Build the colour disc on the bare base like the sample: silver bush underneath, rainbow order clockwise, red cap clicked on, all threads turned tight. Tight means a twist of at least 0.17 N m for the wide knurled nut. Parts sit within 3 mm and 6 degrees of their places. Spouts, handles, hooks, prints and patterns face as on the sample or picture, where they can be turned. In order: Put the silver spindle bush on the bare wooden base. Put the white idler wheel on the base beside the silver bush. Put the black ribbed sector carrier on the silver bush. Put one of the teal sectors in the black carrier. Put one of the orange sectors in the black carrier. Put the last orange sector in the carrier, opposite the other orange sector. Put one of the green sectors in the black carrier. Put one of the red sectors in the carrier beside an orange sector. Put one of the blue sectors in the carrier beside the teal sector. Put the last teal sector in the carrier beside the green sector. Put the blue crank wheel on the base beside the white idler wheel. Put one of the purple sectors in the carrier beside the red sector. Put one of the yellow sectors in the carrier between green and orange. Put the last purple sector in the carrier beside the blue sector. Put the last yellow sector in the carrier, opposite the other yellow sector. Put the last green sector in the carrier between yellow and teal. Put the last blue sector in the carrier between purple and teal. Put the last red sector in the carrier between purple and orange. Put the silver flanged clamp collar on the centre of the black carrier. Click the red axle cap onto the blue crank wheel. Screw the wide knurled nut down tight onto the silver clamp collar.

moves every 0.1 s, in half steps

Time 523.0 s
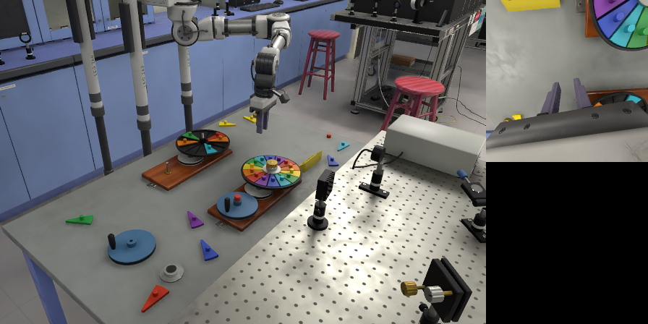C531 R517650546499600500453500412026e533583635

R618510481500466497500e500506487
R618510481500466497500e500510477
R618510481500466500500e499512473
R618510481500466500500e498516466
R618510481499468498500e498516456
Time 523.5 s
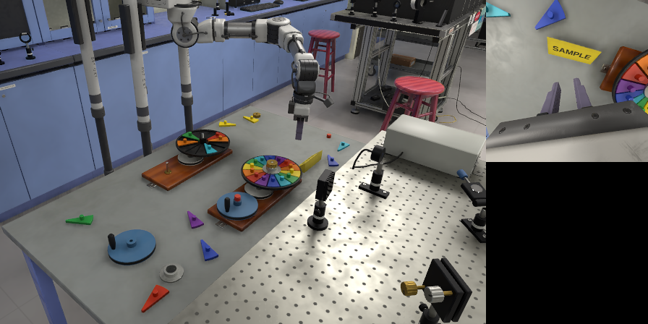C531 R552653541499600500486500401026e532586629

R618512481500468497500e494514447
R613518482500468497500e489518437
R593536483499474498500e488526436
R567554488499480498500
R535556493
